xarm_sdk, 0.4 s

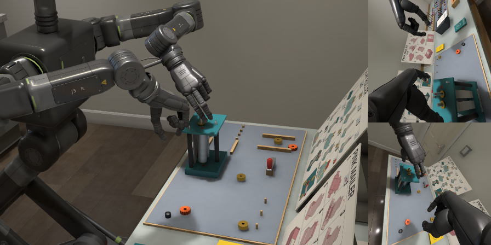R 481 -239 245, 0 0 -100, 65 76 0, 14, tips 15 26 124, 15 67 125, 6 43 74, -10 40 66, -22 39 60. L 481 -12 203, 37 22 -90, -59 81 -4, 96, tips 15 12 123, 23 -105 125, 6 -104 126, -10 -40 66, -22 -39 59. Base. Camera 895 -1253 821, -31 84 -45, 94 32 -6
right.set_servo_cartesian([480.9, -238.7, 244.6, 180.0, 0.0, 139.8])
right.set_gripper_position(122)
right.move_thumb(14.9, 26.4, 124.0)
right.move_index(15.4, 67.3, 125.2)
right.move_middle(6.2, 43.2, 73.9)
right.move_ring(-9.6, 39.8, 66.3)
right.move_little(-21.5, 39.4, 59.5)
left.set_servo_cartesian([480.7, -11.9, 202.7, -177.3, 25.2, -142.9])
left.set_gripper_position(850)
left.move_thumb(14.7, 11.6, 122.8)
left.move_index(22.8, -104.9, 124.6)
left.move_middle(6.2, -104.4, 125.5)
left.move_ring(-9.8, -40.0, 65.9)
left.move_little(-21.6, -39.4, 59.1)
base.move(0.0, 0.0, 0.0)

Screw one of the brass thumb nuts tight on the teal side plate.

right.set_servo_cartesian([480.7, -238.8, 244.6, 180.0, 0.0, 139.8])
right.set_gripper_position(125)
right.move_thumb(14.7, 26.4, 124.0)
right.move_index(15.3, 66.4, 125.2)
right.move_middle(6.2, 43.1, 74.0)
right.move_ring(-9.6, 39.8, 65.9)
right.move_little(-21.4, 39.5, 59.5)
left.set_servo_cartesian([487.1, -14.1, 206.4, -177.6, 23.7, -144.5])
left.set_gripper_position(769)
left.move_thumb(14.6, -1.1, 124.7)
left.move_index(23.4, -95.9, 125.2)
left.move_middle(6.3, -98.9, 125.5)
left.move_ring(-9.9, -40.4, 65.3)
left.move_little(-20.8, -38.6, 59.7)
base.move(0.1, -0.1, 0.0)
